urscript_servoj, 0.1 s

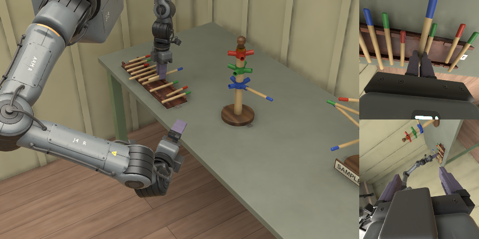R joints -35 72 6 105 -47 57 126, 308 -307 331, 11 98 -18, -33 -13 -93, 94. L joints 45 84 -119 109 -20 -18 -39, 126 446 67, -6 -8 -100, 64 -77 2, 10. Torso joints 539. Base. Camera 494 -1316 1156, -13 79 -59, 99 14 -3
servoj([-0.6048, 1.2632, 0.1114, 1.8307, -0.8134, 0.9921, 2.1919]) # right
rq_move(0) # right
servoj([0.7919, 1.4634, -2.0775, 1.9070, -0.3562, -0.3100, -0.6814]) # left
rq_move(229) # left
set_torso([0.539])
set_base([0.000, 0.000, 0.0000])

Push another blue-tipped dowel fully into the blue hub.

servoj([-0.6040, 1.2637, 0.1115, 1.8305, -0.8134, 0.9922, 2.1924]) # right
servoj([0.8371, 1.4901, -2.0104, 1.9310, -0.3829, -0.2663, -0.6869]) # left
rq_move(255) # left
